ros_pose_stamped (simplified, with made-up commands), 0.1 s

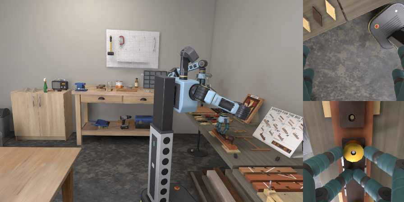R 398 -93 73, 0 0 -100, 94 -34 0, 24, tips 18 -20 131, 19 20 131, -19 6 132, -19 -8 132. L 388 247 386, 0 0 -100, -65 -76 0, 112, tips 18 66 131, 19 -66 131, -19 -66 131, -19 66 131. Base. Camera -748 -1399 660, 36 91 -21, 93 -36 4
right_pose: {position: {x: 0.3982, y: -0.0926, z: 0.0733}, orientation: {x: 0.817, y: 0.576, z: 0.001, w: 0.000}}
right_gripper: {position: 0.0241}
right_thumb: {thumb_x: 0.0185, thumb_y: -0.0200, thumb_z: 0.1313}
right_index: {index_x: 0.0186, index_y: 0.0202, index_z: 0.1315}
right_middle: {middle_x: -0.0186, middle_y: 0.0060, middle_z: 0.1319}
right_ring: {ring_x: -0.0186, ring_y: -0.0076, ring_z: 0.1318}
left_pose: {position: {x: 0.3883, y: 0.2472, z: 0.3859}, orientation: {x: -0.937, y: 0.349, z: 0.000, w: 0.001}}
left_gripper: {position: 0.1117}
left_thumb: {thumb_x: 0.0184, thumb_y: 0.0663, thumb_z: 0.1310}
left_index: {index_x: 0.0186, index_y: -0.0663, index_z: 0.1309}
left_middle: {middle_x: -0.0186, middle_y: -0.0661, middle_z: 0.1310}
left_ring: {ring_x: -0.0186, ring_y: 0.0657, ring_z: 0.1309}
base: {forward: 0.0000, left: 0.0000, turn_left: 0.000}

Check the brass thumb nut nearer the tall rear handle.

right_pose: {position: {x: 0.3981, y: -0.0925, z: 0.0731}, orientation: {x: 0.817, y: 0.577, z: 0.001, w: 0.001}}
right_gripper: {position: 0.0030}
right_thumb: {thumb_x: 0.0185, thumb_y: 0.0100, thumb_z: 0.1160}
right_index: {index_x: 0.0186, index_y: -0.0229, index_z: 0.1042}
right_middle: {middle_x: -0.0186, middle_y: -0.0336, middle_z: 0.0987}
right_ring: {ring_x: -0.0186, ring_y: 0.0311, ring_z: 0.1006}
left_pose: {position: {x: 0.3884, y: 0.2470, z: 0.3859}, orientation: {x: -0.937, y: 0.349, z: 0.000, w: 0.001}}
left_gripper: {position: 0.1113}
left_index: {index_x: 0.0186, index_y: -0.0662, index_z: 0.1310}
left_middle: {middle_x: -0.0186, middle_y: -0.0656, middle_z: 0.1310}
left_ring: {ring_x: -0.0186, ring_y: 0.0660, ring_z: 0.1305}
base: {forward: -0.0002, left: 0.0000, turn_left: 0.000}
